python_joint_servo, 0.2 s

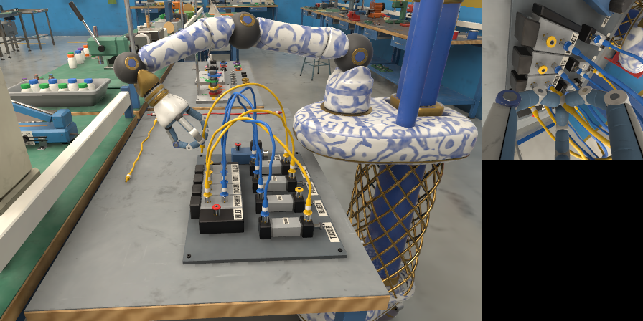R joints -2 74 46 45 -17 105 -135, 506 223 948, -65 13 -75, -73 15 66, 9, tips 0 -12 131, 11 6 132, -12 6 132. Torso joints 568. Base. Camera 452 1046 1309, -5 -89 -45, -100 6 -1
arm.servo_j([-0.028, 1.283, 0.807, 0.786, -0.295, 1.825, -2.362])
arm.gripper.move(0.009)
arm.move_thumb(0.000, -0.012, 0.131)
arm.move_index(0.011, 0.006, 0.132)
arm.move_middle(-0.012, 0.006, 0.132)
torso.move(0.568)
base.move(0.000, 0.000, 0.000)

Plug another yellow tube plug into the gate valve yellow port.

arm.servo_j([-0.041, 1.326, 0.797, 0.795, -0.295, 1.809, -2.362])
arm.gripper.move(0.000)
arm.move_index(0.002, 0.005, 0.126)
arm.move_middle(-0.002, 0.005, 0.126)
